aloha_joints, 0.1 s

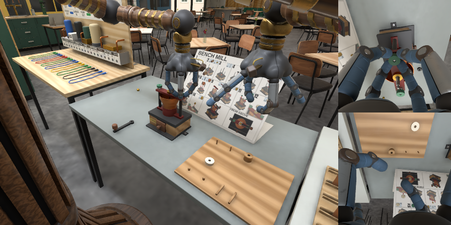R joints 80 76 -98 129 74 -93 5, 499 -370 1048, 0 0 -100, 71 71 0, 46, tips 0 -33 163, 146 0 158, 0 33 163, -146 0 158. L joints 22 72 -98 112 69 -90 128, 519 -55 987, 1 1 -100, -80 -59 -1, 20, tips 0 20 179, 20 0 178, 0 -20 179, -20 0 179. Torso joints 459. Base. Camera -72 -517 1343, 64 57 -52, 67 -74 0
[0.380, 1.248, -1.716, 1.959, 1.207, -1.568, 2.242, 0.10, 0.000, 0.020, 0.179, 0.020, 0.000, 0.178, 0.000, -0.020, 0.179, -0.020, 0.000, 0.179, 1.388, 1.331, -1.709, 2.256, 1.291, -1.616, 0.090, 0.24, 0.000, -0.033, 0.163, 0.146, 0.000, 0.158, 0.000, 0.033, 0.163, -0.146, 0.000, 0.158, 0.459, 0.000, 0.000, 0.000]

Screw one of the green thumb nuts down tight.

[0.370, 1.300, -1.752, 1.955, 1.249, -1.514, 1.837, 0.03, 0.000, 0.011, 0.174, 0.007, 0.000, 0.171, 0.001, -0.006, 0.172, -0.007, -0.001, 0.172, 1.389, 1.331, -1.710, 2.256, 1.291, -1.616, 0.090, 0.24, 0.000, -0.033, 0.163, 0.146, 0.000, 0.158, 0.000, 0.033, 0.163, -0.145, 0.000, 0.158, 0.459, 0.000, 0.000, 0.000]
